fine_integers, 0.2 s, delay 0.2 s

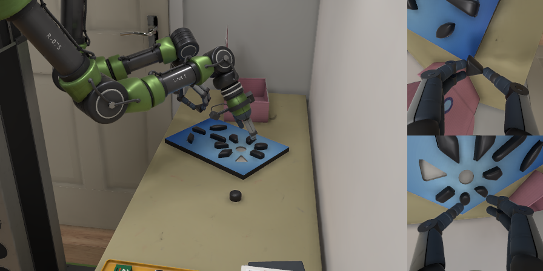R 534 214 881, 24 45 -86, -50 82 29, 41, tips 0 -30 146, 12 28 146, -12 28 146. L 355 394 868, 42 18 -89, -88 31 -35, 27, tips 0 22 145, 12 -22 146, -12 -23 146. Base. Camera 599 -1012 1487, -14 88 -46, 99 16 0
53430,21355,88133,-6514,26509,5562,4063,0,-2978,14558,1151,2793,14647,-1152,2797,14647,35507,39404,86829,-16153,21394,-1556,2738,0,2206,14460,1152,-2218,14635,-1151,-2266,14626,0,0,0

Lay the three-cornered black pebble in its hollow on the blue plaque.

53193,15665,88068,3474,26383,7926,4062,0,-2985,14567,1151,2804,14641,-1152,2808,14640,37729,32242,86682,-22373,13975,-4533,1261,0,1567,14263,1152,-1711,14517,-1151,-1635,14467,2,8,-2
